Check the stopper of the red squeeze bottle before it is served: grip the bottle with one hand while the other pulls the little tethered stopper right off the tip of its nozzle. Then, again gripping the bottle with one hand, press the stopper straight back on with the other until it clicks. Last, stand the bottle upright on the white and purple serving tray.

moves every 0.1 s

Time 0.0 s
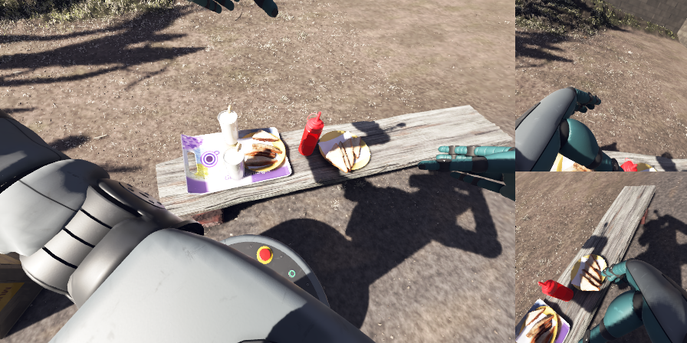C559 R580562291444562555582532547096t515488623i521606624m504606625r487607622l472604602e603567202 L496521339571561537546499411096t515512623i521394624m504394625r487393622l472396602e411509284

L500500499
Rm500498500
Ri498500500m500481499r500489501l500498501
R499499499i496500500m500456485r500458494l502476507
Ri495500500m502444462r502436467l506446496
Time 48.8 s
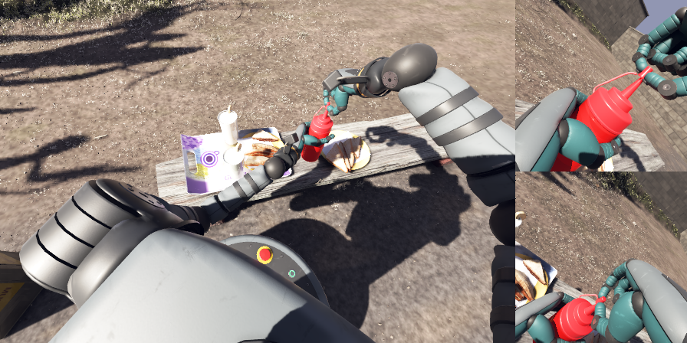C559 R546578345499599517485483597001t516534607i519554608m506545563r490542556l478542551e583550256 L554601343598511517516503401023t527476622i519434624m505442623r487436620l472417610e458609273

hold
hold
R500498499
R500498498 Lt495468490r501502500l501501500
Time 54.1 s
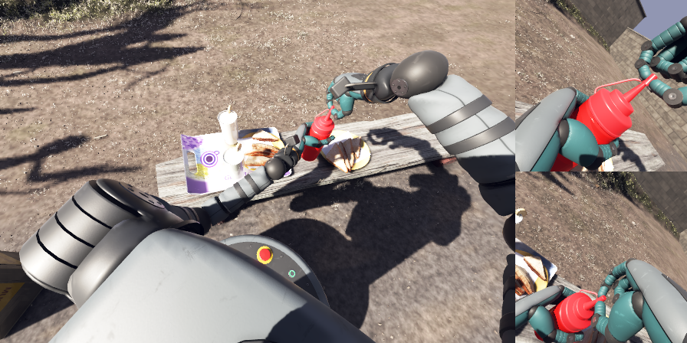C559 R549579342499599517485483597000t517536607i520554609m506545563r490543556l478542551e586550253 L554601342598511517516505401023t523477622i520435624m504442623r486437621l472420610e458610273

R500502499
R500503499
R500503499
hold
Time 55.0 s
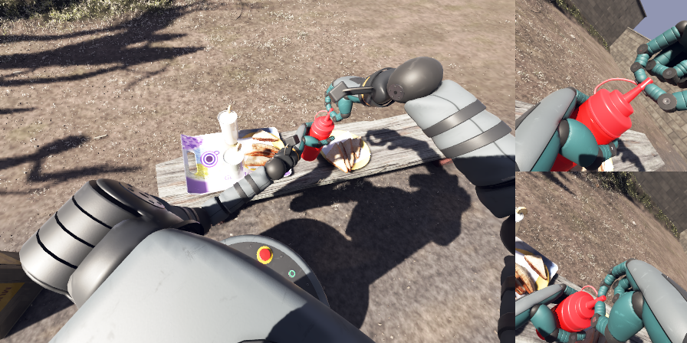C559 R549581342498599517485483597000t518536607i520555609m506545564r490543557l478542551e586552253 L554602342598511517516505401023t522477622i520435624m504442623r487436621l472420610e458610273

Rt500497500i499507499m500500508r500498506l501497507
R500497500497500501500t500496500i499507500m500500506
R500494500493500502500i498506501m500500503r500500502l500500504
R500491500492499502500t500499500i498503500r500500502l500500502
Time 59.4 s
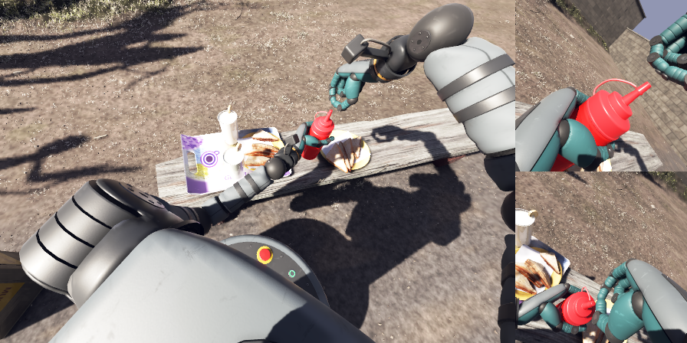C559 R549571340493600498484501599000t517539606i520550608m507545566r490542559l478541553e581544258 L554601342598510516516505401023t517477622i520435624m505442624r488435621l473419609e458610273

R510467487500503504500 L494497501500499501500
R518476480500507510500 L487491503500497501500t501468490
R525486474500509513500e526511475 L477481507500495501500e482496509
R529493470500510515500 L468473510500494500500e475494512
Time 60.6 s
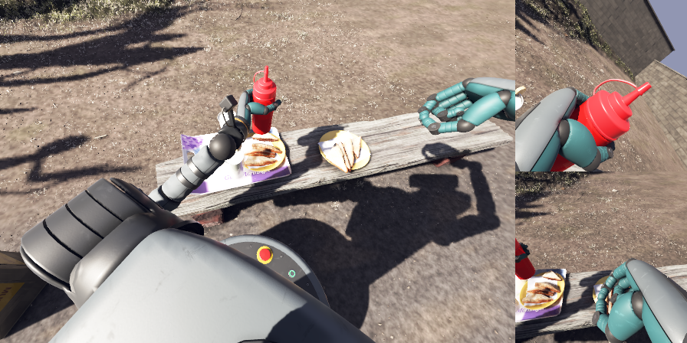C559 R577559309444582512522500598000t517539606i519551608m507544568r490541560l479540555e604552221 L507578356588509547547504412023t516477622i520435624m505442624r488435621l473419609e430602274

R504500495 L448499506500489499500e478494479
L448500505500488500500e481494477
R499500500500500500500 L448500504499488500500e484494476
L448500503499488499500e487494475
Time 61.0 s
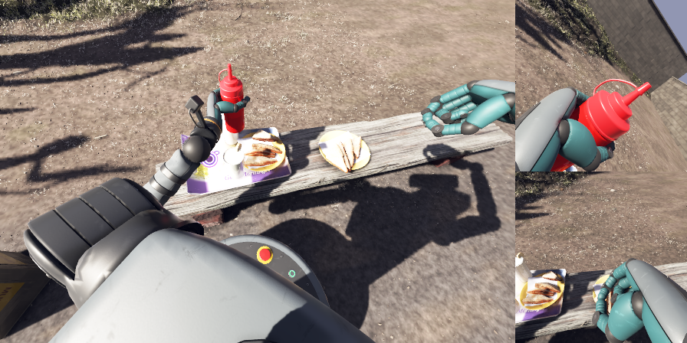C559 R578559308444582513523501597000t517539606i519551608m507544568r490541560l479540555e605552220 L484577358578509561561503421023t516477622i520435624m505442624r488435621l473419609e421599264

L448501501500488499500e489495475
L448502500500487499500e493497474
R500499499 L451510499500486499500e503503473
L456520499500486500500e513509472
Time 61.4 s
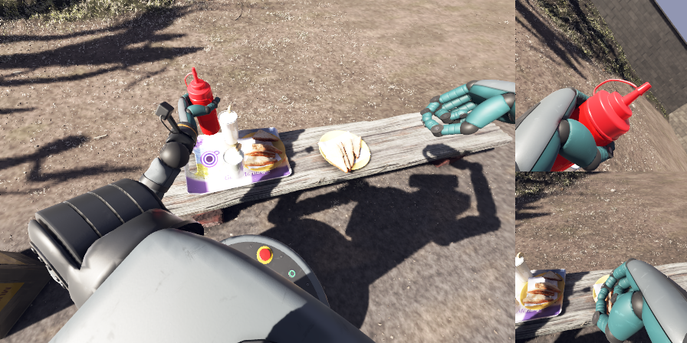C559 R578559308444582513523501597000t517539606i519551608m507544568r490541560l479540555e605552220 L464579358567508574574502433023t516477622i520435624m505442624r488435621l473419609e418597252

L466534500500491500500e518511474
L477544500e521511478
L488550499499499500500e529515482
L496550499e536517488
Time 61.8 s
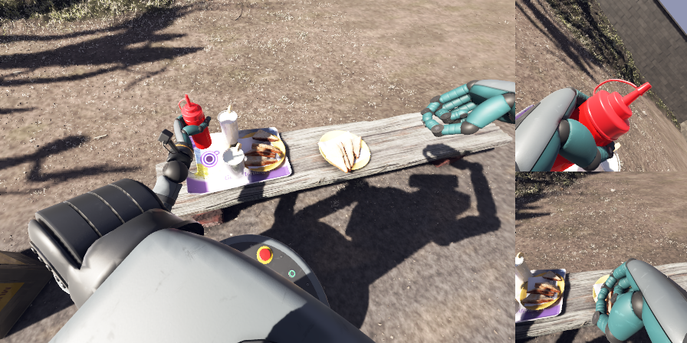C559 R578559308444582513523501597000t517539606i519551608m507544568r490541560l479540555e605552220 L452598359561508579579502439023t516477622i520435624m505442624r488435621l473419609e428603242

L500546500e537516494
L500541500e533513498
L501531499
L501522499
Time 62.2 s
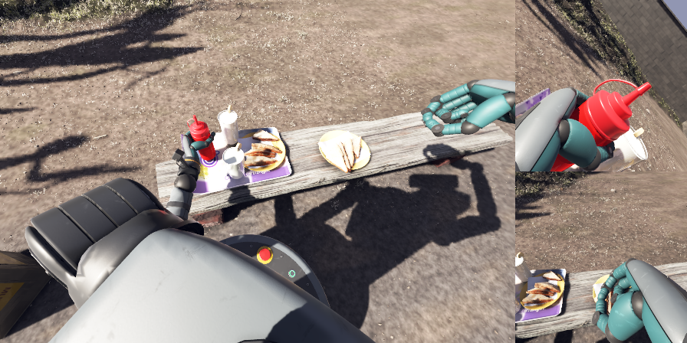C559 R579561315444582512522501598000t517539606i519551608m507544568r490541560l479540555e606555227 L453619364560508580580501440023t516477622i520435624m505442624r488435621l473419609e444611246

L500515500
L499510500
L500506500
L500503499
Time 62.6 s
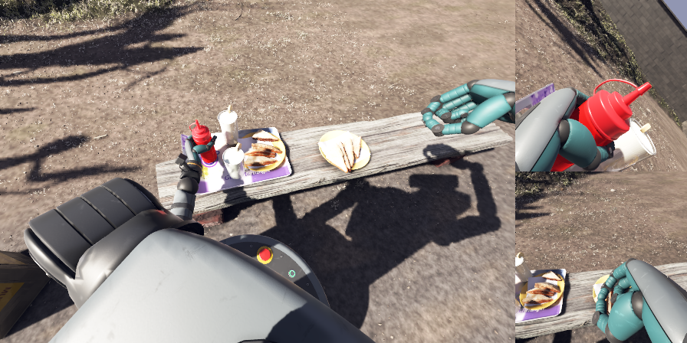C559 R579561315444582512522501598000t517539606i519551608m507544568r490541560l479540555e606555227 L452623364560508580580502440023t516477622i520435624m505442624r488435621l473419609e448612247

hold
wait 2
L500499500
hold
hold
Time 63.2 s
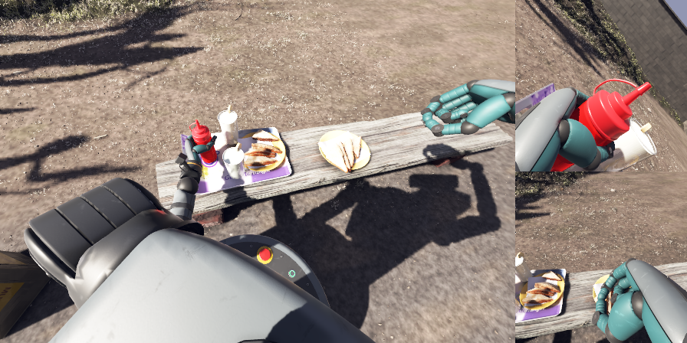C559 R579561315443582512522501598000t517539606i519551608m507544568r490541560l479540555e606555227 L452623364560509580580501440023t516477622i520435624m505442624r488435621l473419609e447612247

hold
Rt501500500i500501500m500500501 L500500499501500500500t500480495i500513497m500503498r500503499l499501500
Rt499490505i499511505m500500502r500500502l500500502 Lt500497500i500502500m500501500r500501500l500501500
Rt496478509i496526509m500499504r500499505l501498503 Lt500501500i500499500m500499500r500499500l500499500
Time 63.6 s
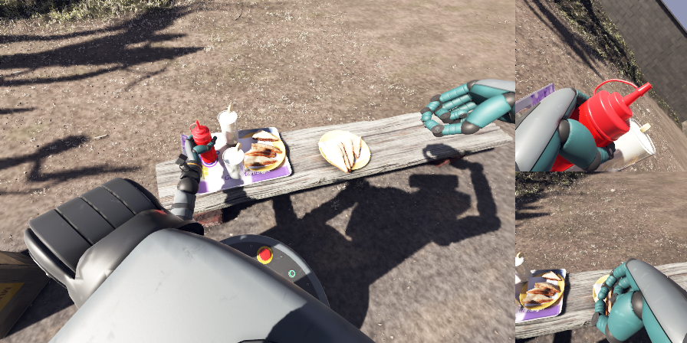C559 R579561315443582512522501598000t517535609i519557610m507544569r490541561l479540556e606555227 L453623364560508580580502440027t516480622i520434624m505442624r488435621l473419609e448612247

Rt497473508i496532508m500498504 Li500499500m500498500r500498500l500498500
Rt497480505m499500505r500499503l500499503 Lt500499500i500499500m500498500r500497500l500499500
Rt499488501r500500502 Lt500499500i500499500m500497500r500497500l501499500
Rt500495500i500502499 Lt499506501i500492501m500488501r500490500l500494500
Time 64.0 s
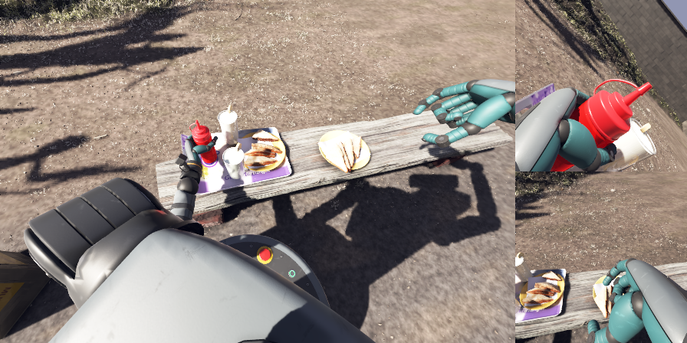C559 R579561315443582512522501598039t514510615i515585617m506543574r490540566l479538559e606555227 L452623364560508580580502440032t517482622i520431624m505438624r488432621l473416609e448612247

Rt500498500 Lt499514502i501483501m500479501r500486500l500489498
Rt501500500 Lt498522501i501475500m500478501r500484501l500485495
Rt501500500 Lt499522501i501478500m500476501r500481500l500483492
Lt500518499i500483500m499478500r500479500l499488494
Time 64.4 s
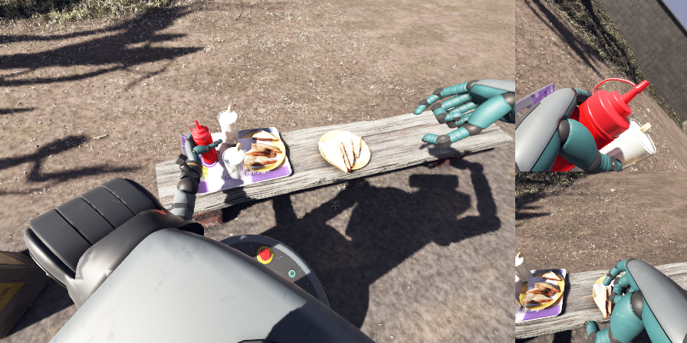C559 R579561315443582512522501598039t515510615i515584616m506543574r490540566l478539559e606555227 L453623364560508580580502440083t515506625i521405625m505411626r488411622l473398603e448612247

Li500490500m499479500r500480499l499495497
Li500492499
Lr500493500
hold
Ll500501501
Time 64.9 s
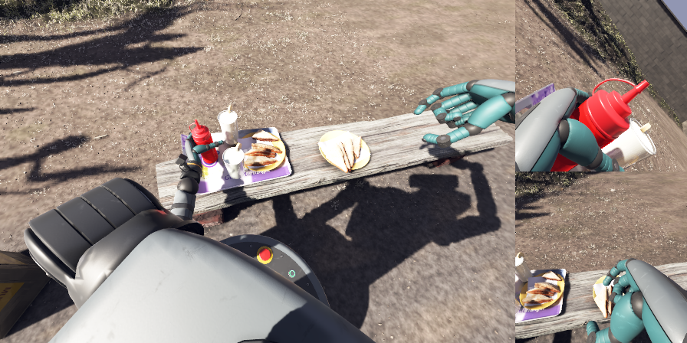C559 R579561315443582512522501598039t515509615i515584616m506543574r490540566l478539559e606555227 L453623364560508580580502440096t515512623i521394624m504394625r488393622l472396602e448612247

hold
Ll500500501
hold
hold
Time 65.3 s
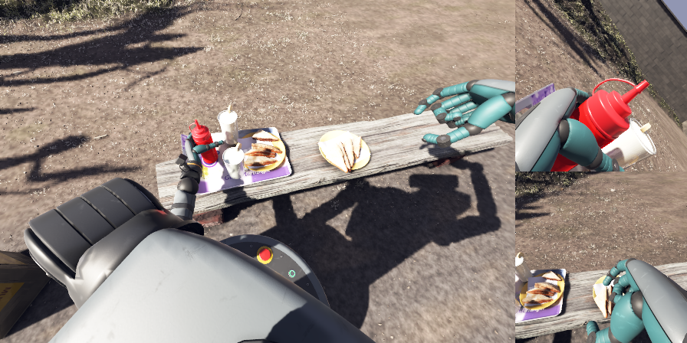C559 R579561315443582512522501598039t515509615i515584616m506543574r490540566l478539559e606555227 L453623364560508580580502440096t515512623i521394624m504394625r488393622l472397603e448612247

L497501496
L493502491
L489500486
L486496482500500499500
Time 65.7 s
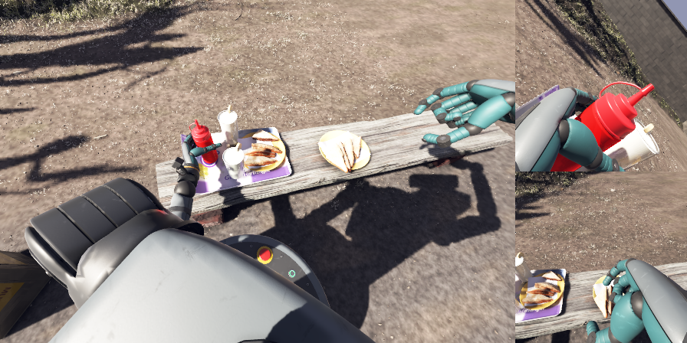C559 R579561315443582512522501598039t515509615i515584616m506543574r490540566l478539559e606555227 L450624361560508580580502440096t515512623i521394624m504394625r488393622l472397603e447611243

L483493478
L481489476
L482482477
L483476479
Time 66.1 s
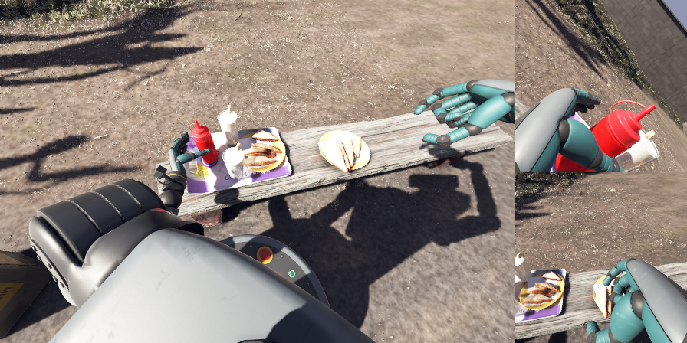C559 R579561315443582512522501598039t515509615i515584616m506543574r490540566l478539559e606555227 L442619351560508580580501440096t515512623i521394624m504394625r488393622l472397603e441606234

L485471482
L487468484
L491472488
L494478493
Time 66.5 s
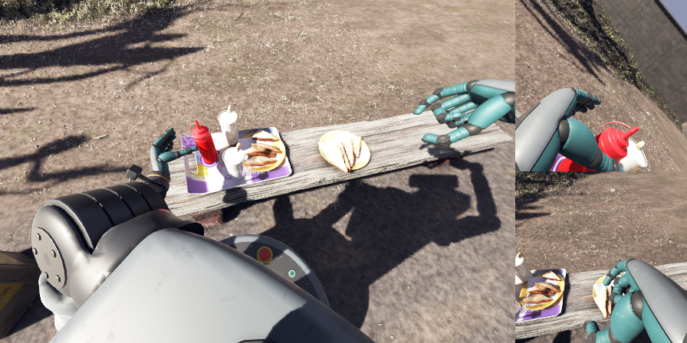C559 R579561315443582512522501598039t515509615i515584616m506543574r490540566l478539559e606555228 L437607344560508580580501440096t515512623i521394624m504394625r488393622l472397603e432597226

L498488497
hold
hold
hold
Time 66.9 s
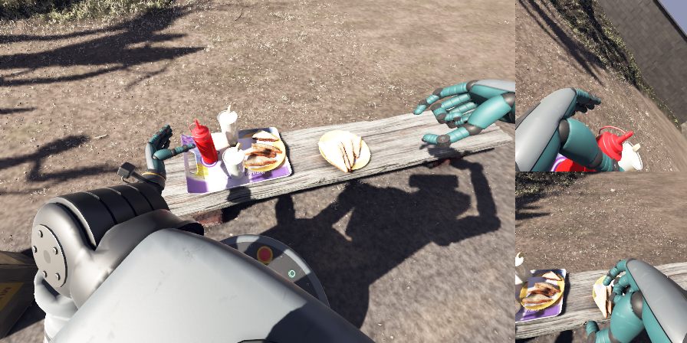C559 R579561315443582512522501598039t515509615i515584616m506543574r490540566l478539559e606555228 L436603343560508580580501440096t515512623i521394624m504394625r488393622l472397603e430596225

hold
hold
hold
hold
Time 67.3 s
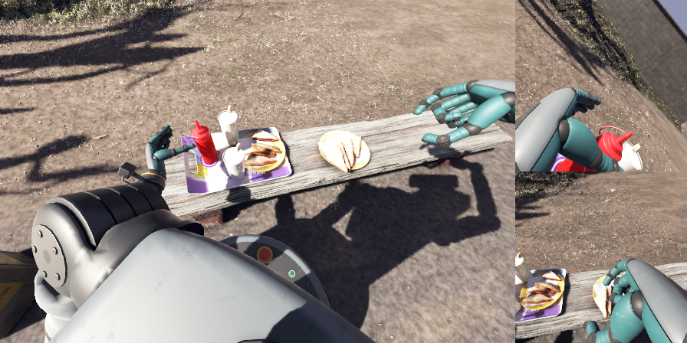C559 R579561315443582512522501598039t515509615i515584616m506543574r490540566l478539559e606555228 L436603343560508580580501440096t515512623i521394624m504394625r488393622l472397603e430596225

hold
hold
hold
hold
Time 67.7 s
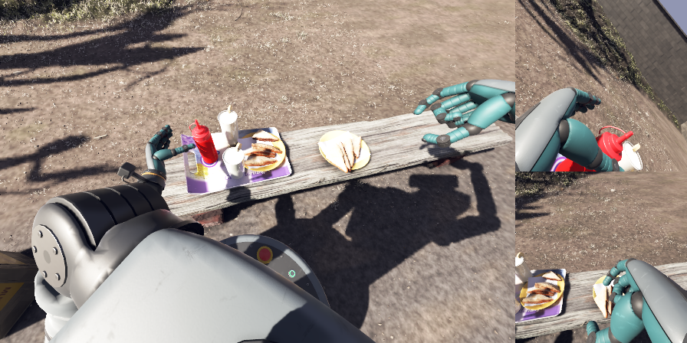C559 R579561315443582512522501598039t515509615i515584616m506543574r490540566l478539559e606555228 L436603343560508580580501440096t515512623i521394624m504394625r488393622l472397603e430596225

done
